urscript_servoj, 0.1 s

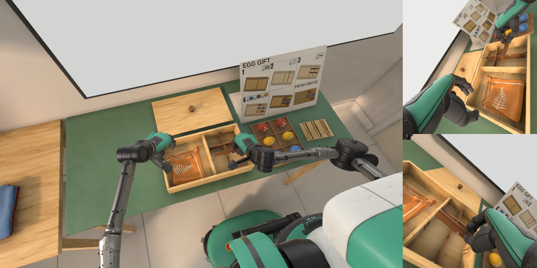R joints 59 17 -75 113 13 -97 77, 443 57 106, 11 1 -99, 99 2 11, 0, tips 15 39 123, 22 53 125, 7 52 125, -10 43 56, -22 42 51. L joints 56 83 -50 105 102 -57 -28, 481 339 171, 0 0 -100, -72 70 1, 42, tips 15 -18 124, 24 -75 125, 7 -75 125, -10 -40 66, -21 -39 60. Torso joints 254. Base. Camera 157 303 909, 44 -14 -89, -28 -96 1
servoj([1.0210, 0.3053, -1.3116, 1.9750, 0.2331, -1.6978, 1.3450]) # right
rq_move(255) # right
set_thumb([0.015, 0.039, 0.123]) # right
set_index([0.022, 0.053, 0.125]) # right
set_middle([0.007, 0.052, 0.125]) # right
set_ring([-0.010, 0.043, 0.056]) # right
set_little([-0.022, 0.042, 0.051]) # right
servoj([0.9723, 1.4465, -0.8790, 1.8351, 1.7741, -0.9951, -0.4956]) # left
rq_move(144) # left
set_thumb([0.015, -0.018, 0.124]) # left
set_index([0.024, -0.075, 0.125]) # left
set_middle([0.007, -0.075, 0.125]) # left
set_ring([-0.010, -0.040, 0.066]) # left
set_little([-0.021, -0.039, 0.060]) # left
set_torso([0.254])
set_base([0.000, 0.000, 0.0000])

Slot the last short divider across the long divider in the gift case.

servoj([1.0173, 0.2883, -1.3176, 1.9586, 0.2220, -1.7011, 1.3546]) # right
set_thumb([0.017, 0.073, 0.105]) # right
set_index([0.019, 0.034, 0.115]) # right
set_middle([0.004, 0.032, 0.112]) # right
set_ring([-0.011, 0.042, 0.056]) # right
set_little([-0.021, 0.042, 0.051]) # right
servoj([0.9722, 1.4469, -0.8789, 1.8350, 1.7751, -0.9945, -0.4964]) # left
rq_move(143) # left
set_base([0.000, 0.000, 0.0002])
